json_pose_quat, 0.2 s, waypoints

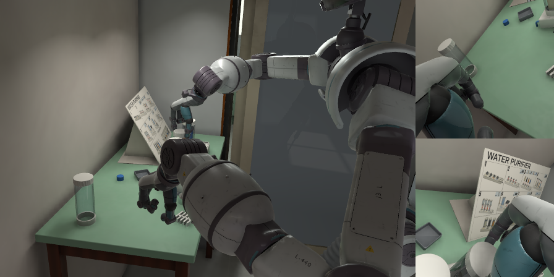R 626 -252 205, 1 1 -100, 78 -63 0, 36, tips 21 20 153, 21 97 154, 9 55 79. L 562 251 133, 0 0 -100, -85 53 0, 18, tips 24 -31 133, 25 -86 136, 9 -54 93. Base. Camera 316 1028 663, 15 -93 -34, -98 -18 6
{"right": {"position": [0.626, -0.252, 0.205], "rotation": [0.001, -0.903, -0.431, -0.005], "gripper": 0.036, "thumb": [0.021, 0.020, 0.153], "index": [0.021, 0.097, 0.154], "middle": [0.009, 0.055, 0.079]}, "left": {"position": [0.562, 0.251, 0.133], "rotation": [0.001, 0.484, -0.875, 0.001], "gripper": 0.018, "thumb": [0.024, -0.031, 0.133], "index": [0.025, -0.086, 0.136], "middle": [0.009, -0.054, 0.093]}, "base": [0.000, 0.000, 0.000]}

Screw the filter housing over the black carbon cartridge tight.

{"right": {"position": [0.626, -0.254, 0.205], "rotation": [0.004, -0.785, -0.619, -0.008], "gripper": 0.041, "thumb": [0.021, 0.016, 0.153], "index": [0.021, 0.100, 0.154]}, "left": {"position": [0.562, 0.251, 0.134], "rotation": [0.000, 0.484, -0.875, 0.000], "index": [0.025, -0.085, 0.135]}}
